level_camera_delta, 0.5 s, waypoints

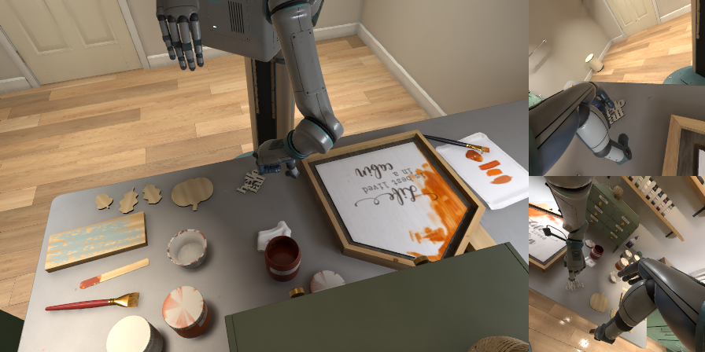R -159 344 631, 0 100 0, 18 0 -98, 93, tips 15 -10 122, 21 103 119, 4 105 123, -13 105 119, -28 101 98. L 1 627 530, 0 100 2, 90 0 -43, 31, tips 15 -13 110, 15 -82 110, 6 -36 87, -9 -31 78, -18 -32 70. Camera 673, -3 77 63, 100 4 0

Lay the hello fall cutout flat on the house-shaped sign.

R500500500 L455515495500500500501t499501500i500500500m500500500r500500500l500500500
